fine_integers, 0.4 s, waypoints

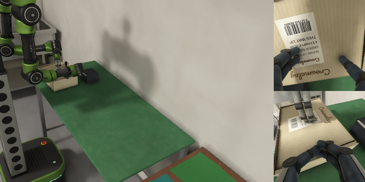R 361 31 111, 17 77 -61, 98 -21 1, 0, tips 0 -6 144, 12 3 146, -12 3 145. L 365 203 107, 4 4 -100, 18 98 5, 85, tips 0 52 145, 12 -50 147, -12 -51 146. Base. Camera -262 -1655 1071, 54 66 -52, 81 -58 9
36102,3122,11109,-18737,-15188,-9313,0,0,-569,14447,1151,340,14595,-1152,258,14536,36525,20298,10711,2881,30936,665,8516,0,5185,14546,1151,-5015,14666,-1152,-5067,14646,0,0,0

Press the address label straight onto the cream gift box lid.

36002,3104,10656,-18780,-15176,-9208,35,0,-417,14417,1152,312,14580,-1151,240,14591,38252,20613,10491,2813,31032,881,8355,0,5157,14548,1152,-4730,14721,-1152,-5016,14663,16,-9,-1
